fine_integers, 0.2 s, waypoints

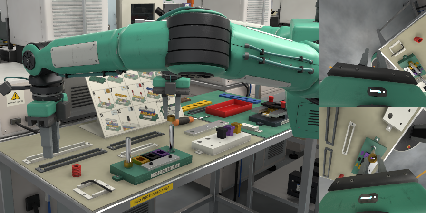R 488 11 150, -1 -1 -100, -99 -13 1, 25. L 652 455 178, -1 0 -100, 12 -99 -1, 24. Base. Camera 181 1216 522, 27 -93 -27, -96 -28 1
48770,1139,15029,23566,-20611,-44,2508,65202,45509,17815,-31302,-1895,187,2427,0,0,0

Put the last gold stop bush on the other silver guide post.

48776,1785,14306,23596,-20645,-61,104,65193,45440,17883,-31282,-1892,182,2428,8,-5,7
